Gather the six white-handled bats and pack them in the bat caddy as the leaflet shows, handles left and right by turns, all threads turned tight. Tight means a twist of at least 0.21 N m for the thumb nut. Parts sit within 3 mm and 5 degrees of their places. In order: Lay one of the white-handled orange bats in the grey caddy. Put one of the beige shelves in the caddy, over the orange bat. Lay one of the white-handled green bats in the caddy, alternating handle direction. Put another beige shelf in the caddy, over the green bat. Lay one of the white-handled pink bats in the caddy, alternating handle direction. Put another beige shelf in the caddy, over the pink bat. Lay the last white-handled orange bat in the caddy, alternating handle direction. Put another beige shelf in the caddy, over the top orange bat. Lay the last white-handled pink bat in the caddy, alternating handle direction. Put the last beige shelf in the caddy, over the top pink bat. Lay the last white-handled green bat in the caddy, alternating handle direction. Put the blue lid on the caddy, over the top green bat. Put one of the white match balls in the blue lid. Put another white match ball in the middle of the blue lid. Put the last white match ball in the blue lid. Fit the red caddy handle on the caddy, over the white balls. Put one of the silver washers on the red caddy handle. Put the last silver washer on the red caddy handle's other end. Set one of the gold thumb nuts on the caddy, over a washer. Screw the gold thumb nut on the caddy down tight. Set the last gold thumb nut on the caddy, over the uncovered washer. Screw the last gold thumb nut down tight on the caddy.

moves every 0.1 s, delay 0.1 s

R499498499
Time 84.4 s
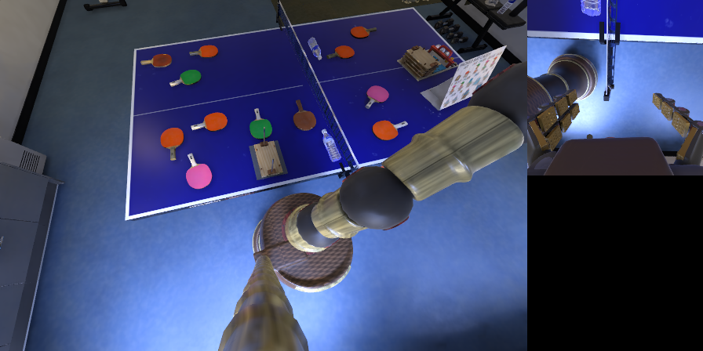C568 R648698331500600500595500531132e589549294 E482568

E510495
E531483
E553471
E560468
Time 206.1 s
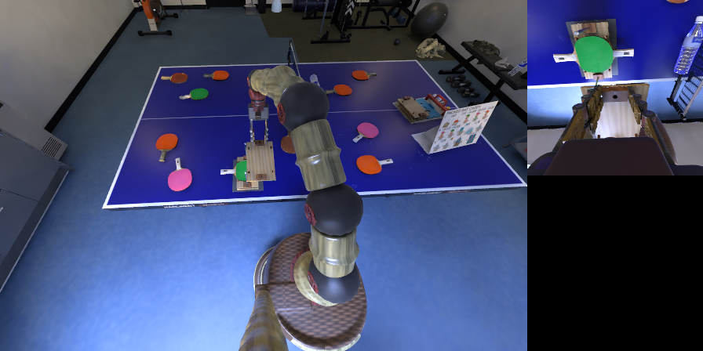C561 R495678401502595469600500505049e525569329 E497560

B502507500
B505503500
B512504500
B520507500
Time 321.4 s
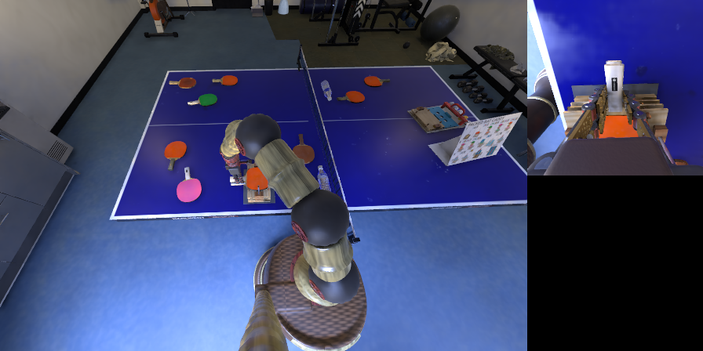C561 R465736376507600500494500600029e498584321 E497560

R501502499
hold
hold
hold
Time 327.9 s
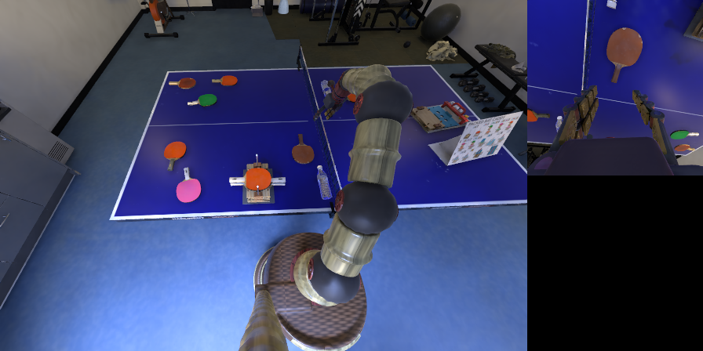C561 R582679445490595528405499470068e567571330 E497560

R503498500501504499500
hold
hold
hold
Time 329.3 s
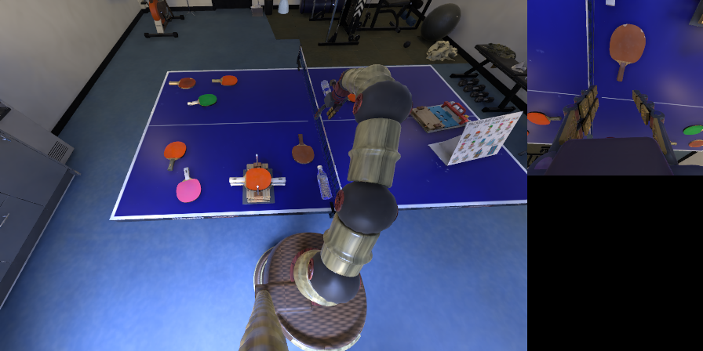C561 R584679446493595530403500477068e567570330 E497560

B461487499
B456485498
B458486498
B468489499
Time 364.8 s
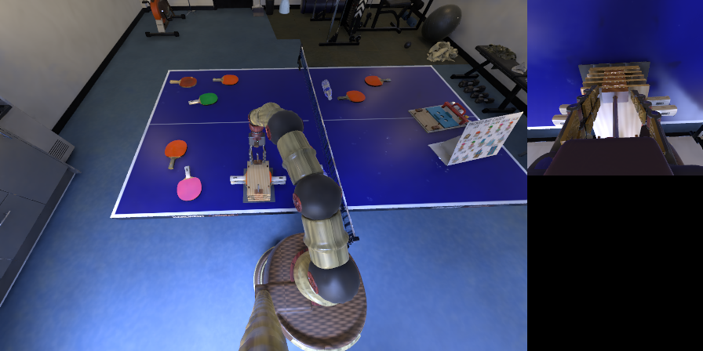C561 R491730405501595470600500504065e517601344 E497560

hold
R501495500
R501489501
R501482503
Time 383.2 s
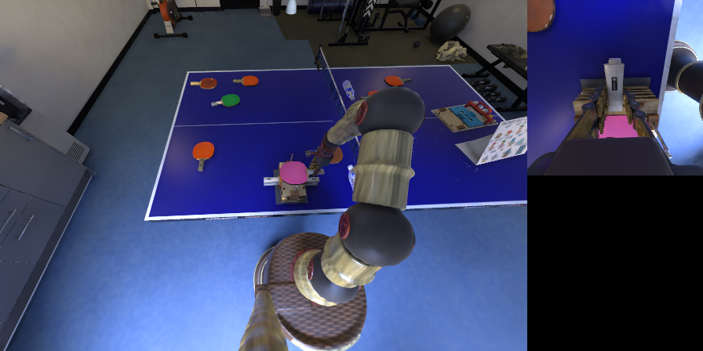C561 R571720378493600500506500400029e562565317 E497560

R499513499
R500508499
hold
hold
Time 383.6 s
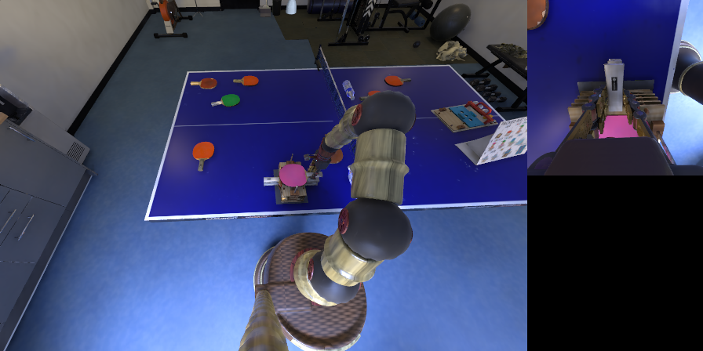C561 R570726378493600500506500400029e563569320 E497560

R500498499
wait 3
R499498499
hold
hold
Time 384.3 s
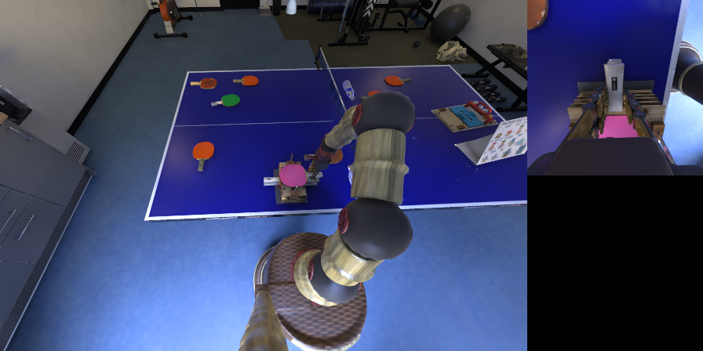C561 R570726378493600500506501400029e563569321 E497560

hold
R499501498
R499504498499501500500
R499506498
R500507499
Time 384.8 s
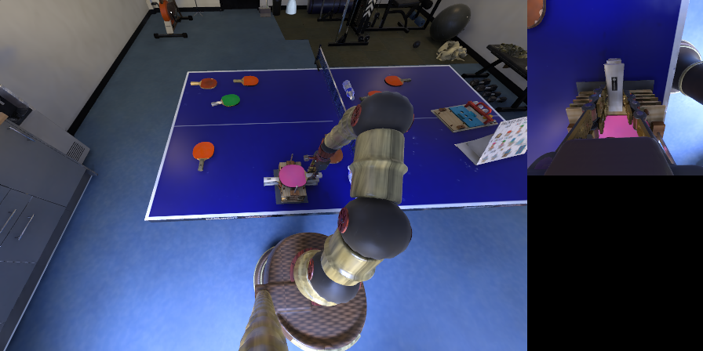C560 R570728378494600499506500400029e563570322 E497560

R500506499
R500504499
R500503499
R500502499
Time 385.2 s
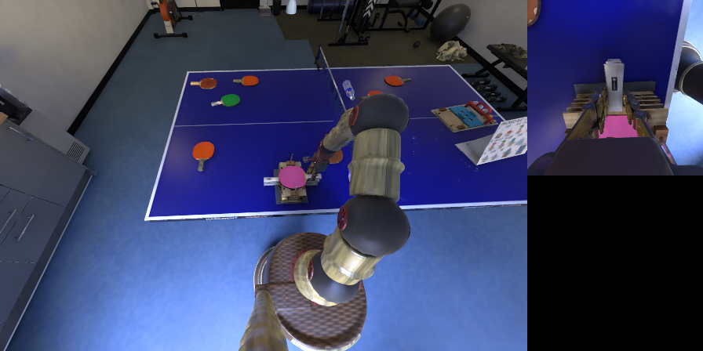C561 R570731378494600499505499400029e563573323 E497560

hold
hold
R499500499499500499517
hold
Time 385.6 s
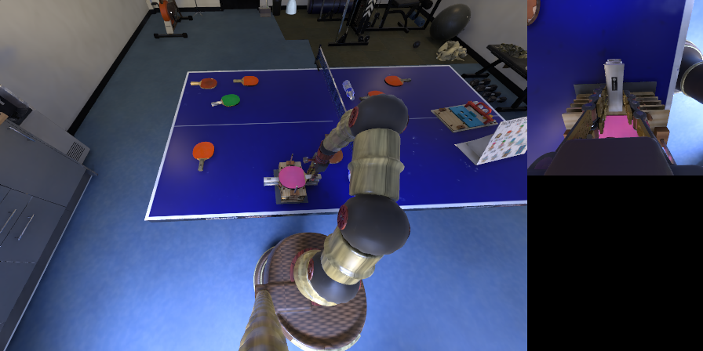C560 R570732378493600500505500400029e563573324 E497560

hold
hold
hold
R500498499
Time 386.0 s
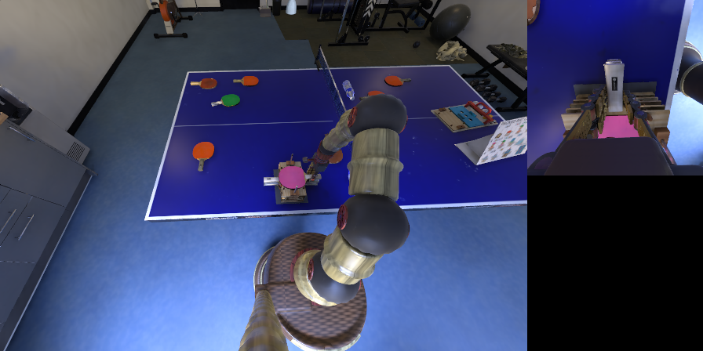C560 R570732378494600499506499400034e563573324 E497560

hold
hold
R500497499
R500492499
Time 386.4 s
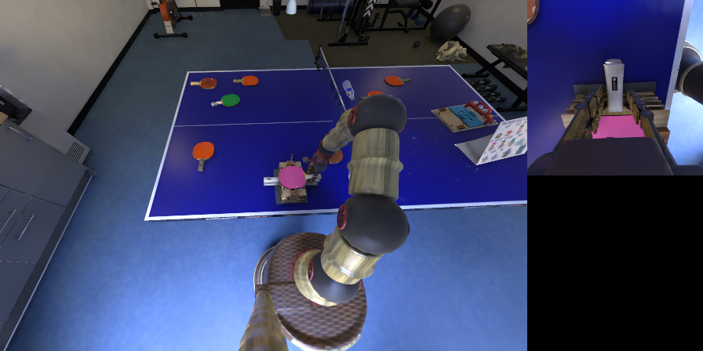C561 R570732378494600499506499400046e563573324 E497560

R501485499
R501477499
R501470499
R501461499
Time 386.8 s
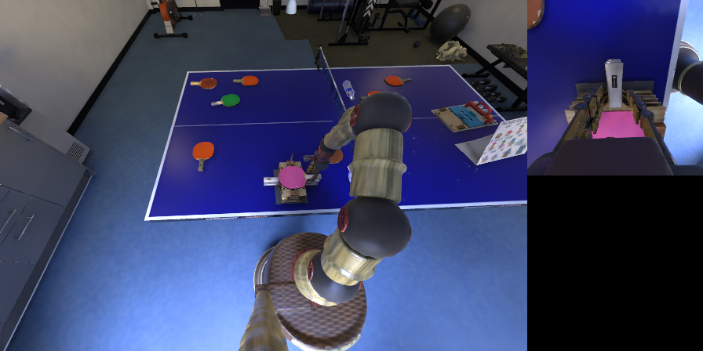C561 R570727378494600499505499400046e562570321 E497560

R500454499
R500448499
R500445500
R501444503500502501500
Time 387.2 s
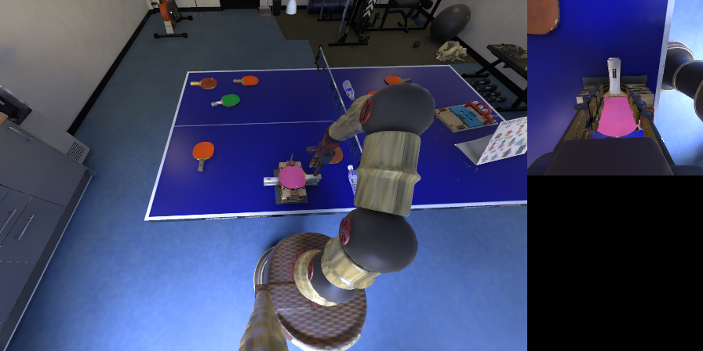C560 R571708378494600500506500400046e560558311 E497560

R501447507500505501522
R503457515499510502500
R505469525499515503500
R508482536500521504500
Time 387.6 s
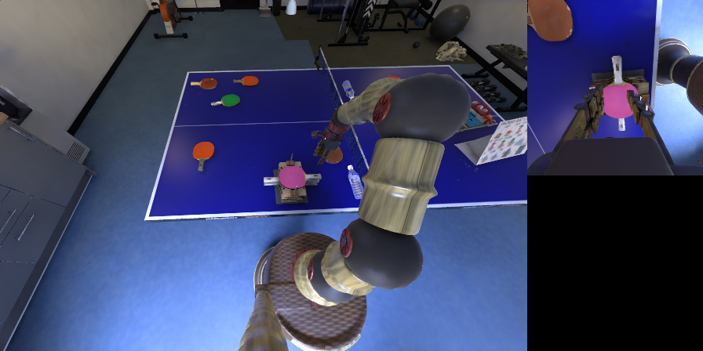C560 R571686382493600501498501400046e559550303 E497560

R510491544501526505500
R511496547501528506500
R512495549503529505500
R512495549504530504500
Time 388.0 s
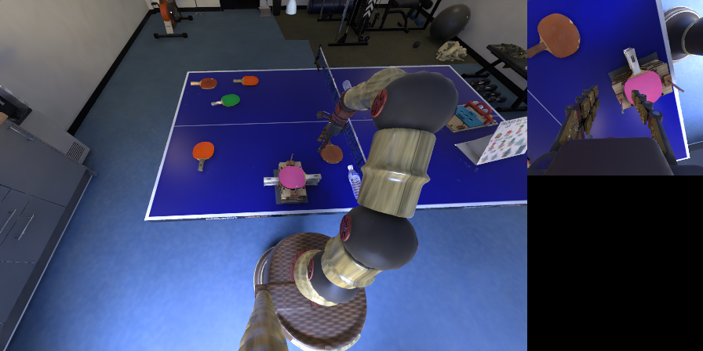C561 R575682400487599504462499407068e563554311 E497560

R511494549504530504500
R511495550505530504500
R511496550506530503500
R510496547506528502500
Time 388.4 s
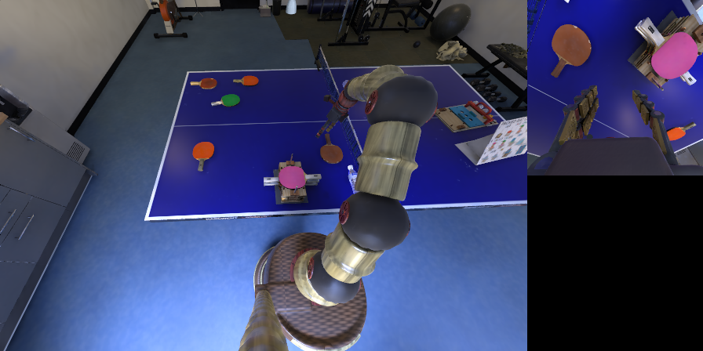C561 R580680422485598515426499433068e566562321 E497560

R508495543506526502500
R507495536505522501500
R506496527504517500500
R504497518504512500500
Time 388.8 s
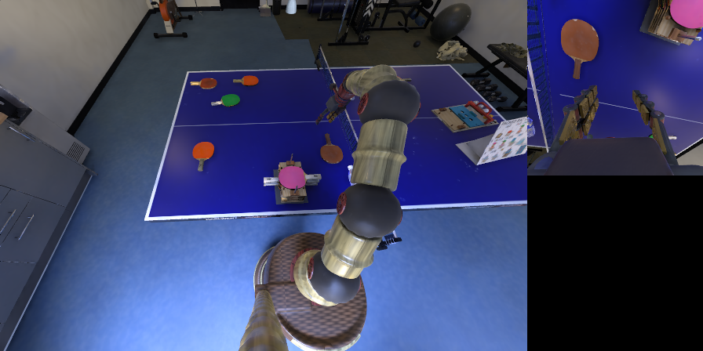C561 R584680440490596525406499466068e567569328 E497560

R502497511503507500500
hold
R500497500501501500500
hold
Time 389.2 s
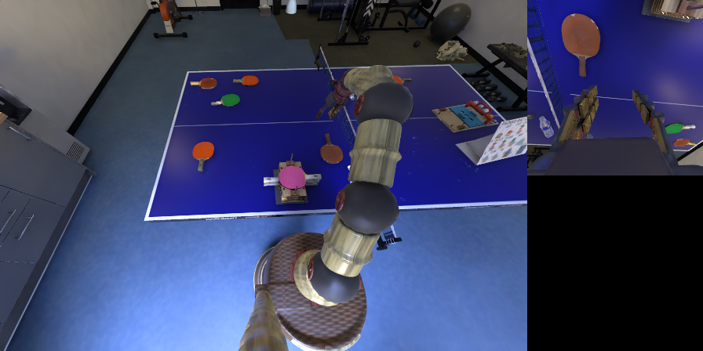C561 R586679446493595529403500477068e567571330 E497560

R499498499
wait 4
R499498498
hold
hold
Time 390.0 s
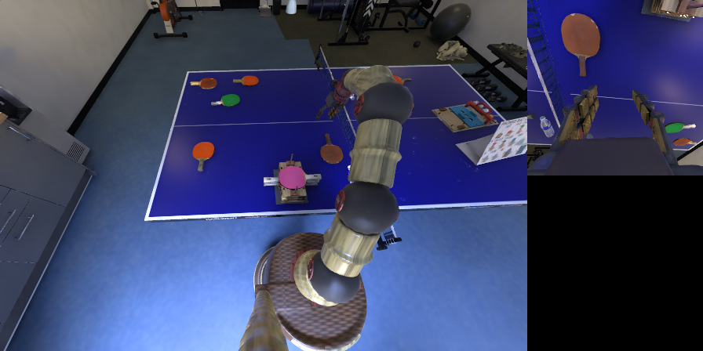C561 R586679446493595530403499478068e567571330 E497560

R499498499
B499498500
B498494500
B495487500
B492480500
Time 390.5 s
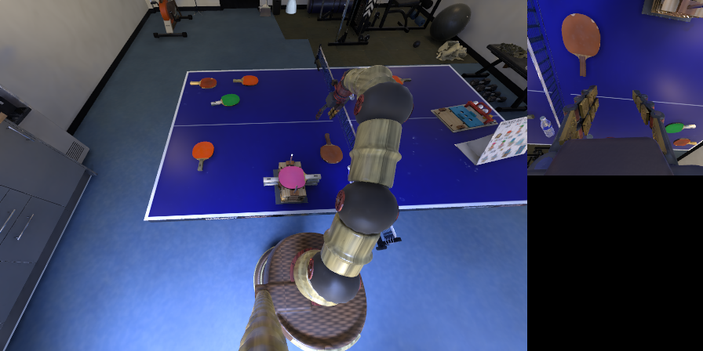C561 R586679446493595530403500478068e568571330 E497560

R503498497500500500500 B490473501
B488467501
B485461500
B483456500
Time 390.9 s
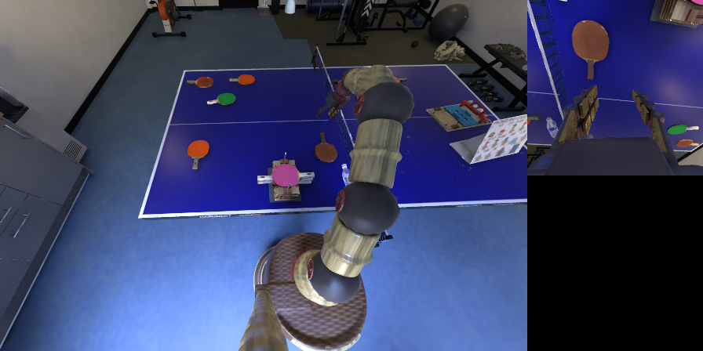C561 R586679446493595530403500478068e568571330 E497560

B482452501
B481449501
B480446501
B479444500
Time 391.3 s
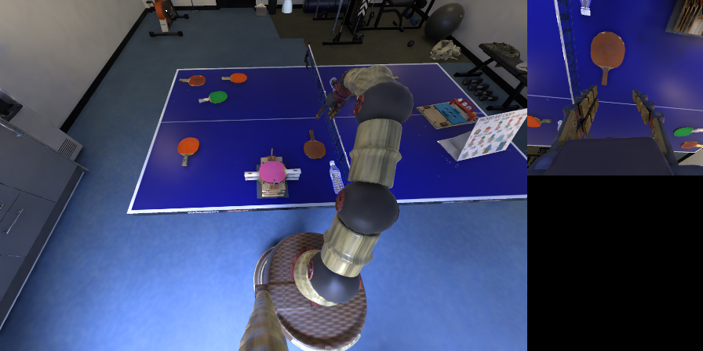C561 R586679446493595530403500478068e568571330 E497560

B478443500
R500498499 B478443501
B479445501
B480447501
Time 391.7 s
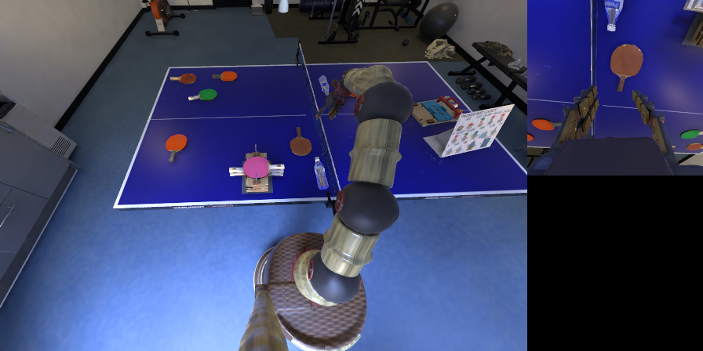C561 R585679446493595530403500478068e567571330 E497560

B481449501
B483453500
B484458500
B486463501
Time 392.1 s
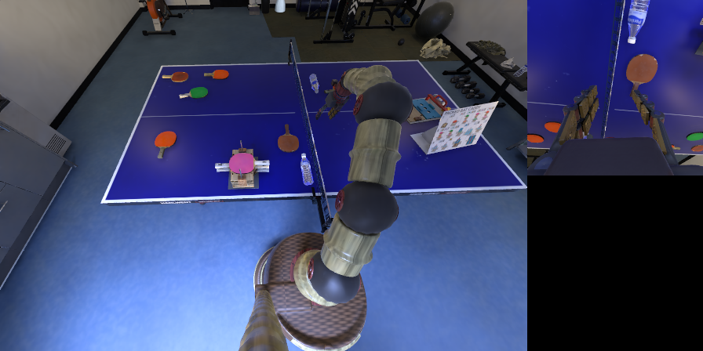C561 R585679447493595530403500478068e566571331 E497560

B488469501
B491475500
B493482500
B496489500
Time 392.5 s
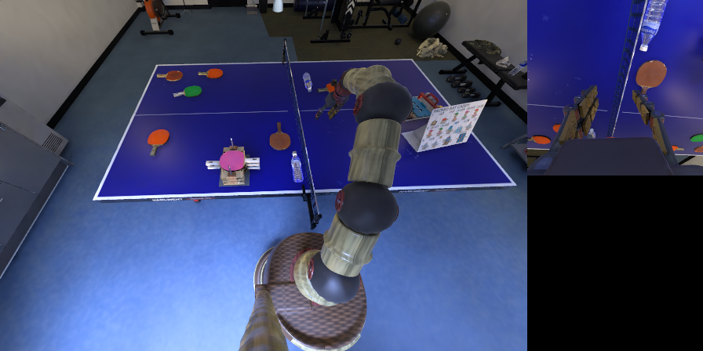C561 R585679447493595530403500478068e566571331 E497560

B498494500
B500491500
B500480500
B500467501
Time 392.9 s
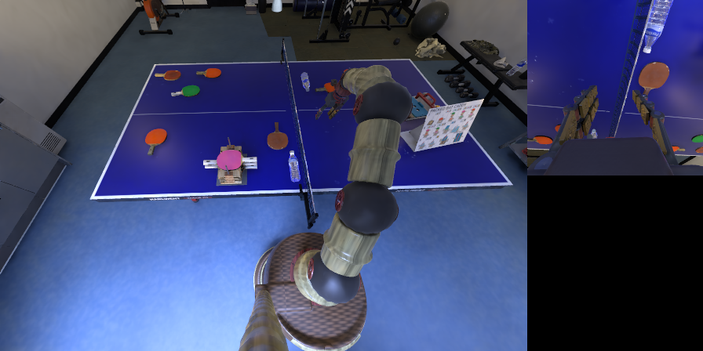C561 R585679447493595530403500477068e568571331 E497560

B500456501
B501447500
B501442500
B500441500
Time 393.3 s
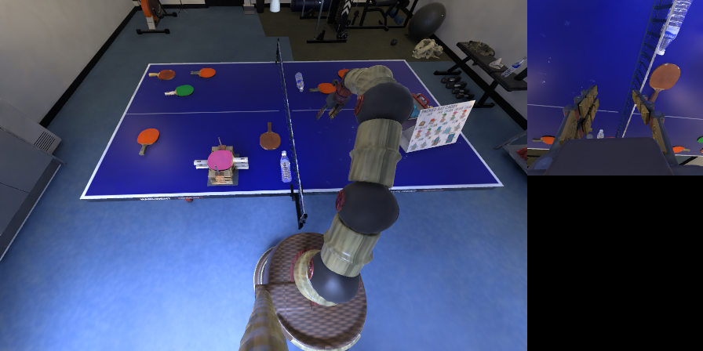C561 R587679446493595530403500478068e569571331 E497560

B500444500
B500451500
B500460500
B500472500
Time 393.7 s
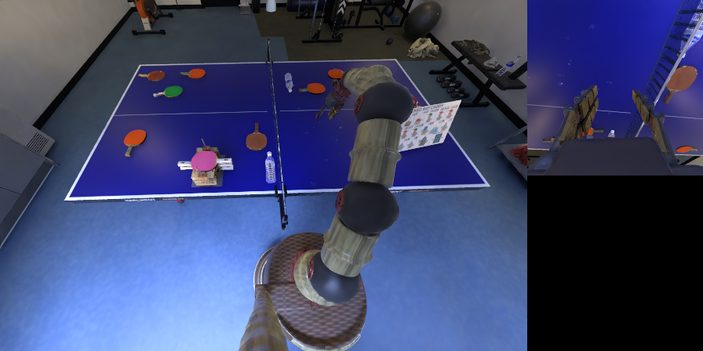C561 R585679446493595530403499478068e566571330 E497560

B500486500
B500494500
B502493500
B504486500
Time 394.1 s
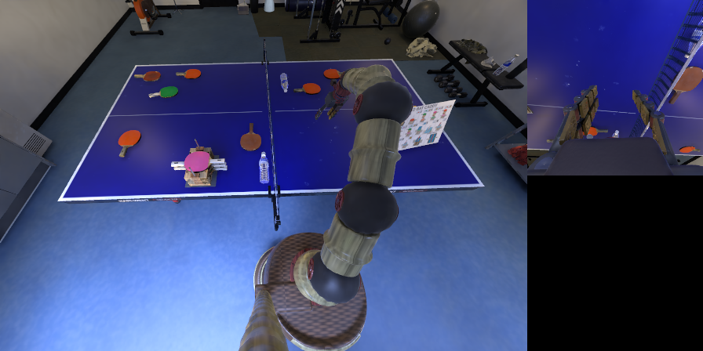C561 R584679446493595530403500477068e565571330 E497560

B505479500
B507472500
B509466500
B511460501
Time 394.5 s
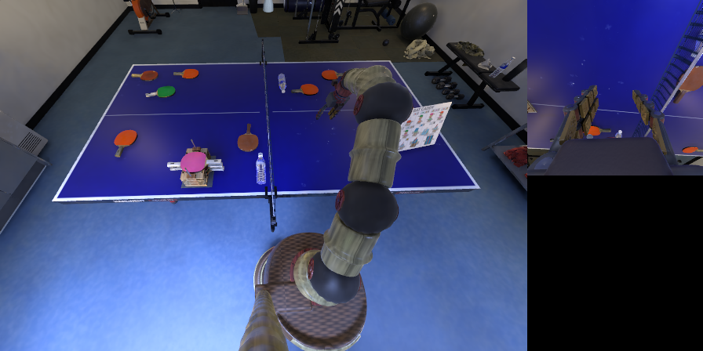C561 R586679447493595530403500478068e568571331 E497560

B512454501
B513449500
B514445500
B516440500
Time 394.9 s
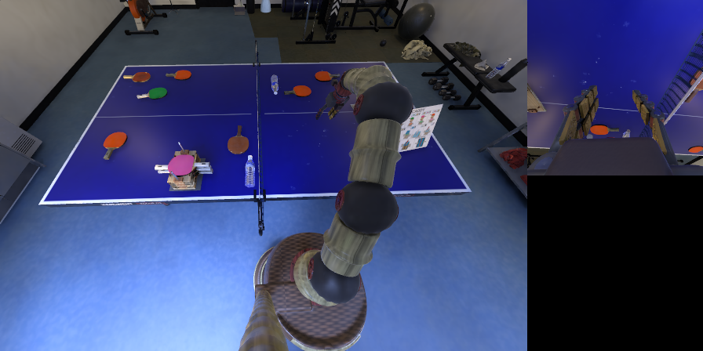C561 R586679446493595530403500478068e568571331 E497560

B517436500
B517434501
B518432501
B518430500
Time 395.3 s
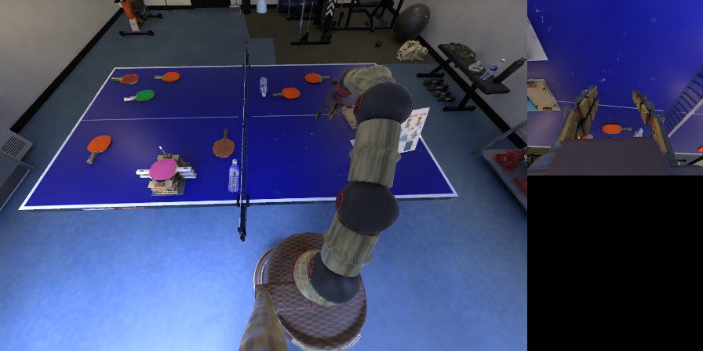C561 R586679446493595530403500478068e567571331 E497560

B518429500
B518430500
B518430500
B518431501
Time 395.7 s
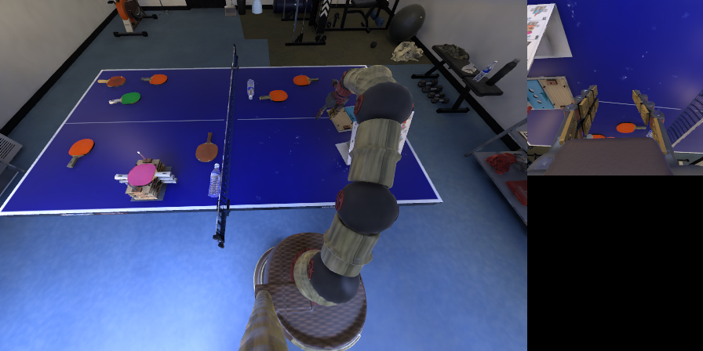C561 R585679446493595530403500478068e567571331 E497560

B518434501
B517437500
B515439500
B514443501
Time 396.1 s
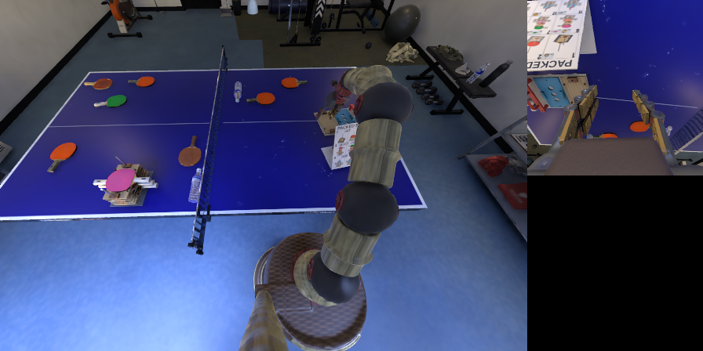C561 R585679446493595530403500478068e566571330 E497560

B514448500
B512453500
B511459500
B509465500
